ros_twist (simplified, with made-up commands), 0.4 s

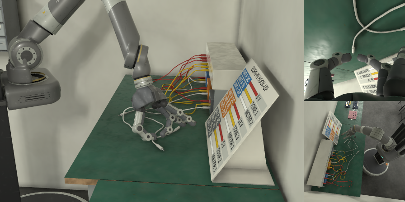R 385 -464 37, 10 -40 -91, 99 9 7, 15, tips 0 -20 158, 30 125 156, 0 18 161, -30 125 156. Base. Camera -120 -1391 560, 43 83 -35, 89 -46 0

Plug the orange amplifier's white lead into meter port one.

twist: {linear: {x: -0.001, y: 0.000, z: -0.013}, angular: {x: 0.00, y: 0.00, z: 0.00}}
gripper: {position: 0.015}
thumb: {thumb_x: 0.000, thumb_y: 0.000, thumb_z: 0.000}
index: {index_x: 0.000, index_y: 0.000, index_z: 0.000}
middle: {middle_x: 0.000, middle_y: 0.000, middle_z: 0.000}
ring: {ring_x: 0.000, ring_y: 0.000, ring_z: 0.000}
cmd_vel: {linear: {x: 0.000, y: 0.000}, angular: {z: 0.000}}
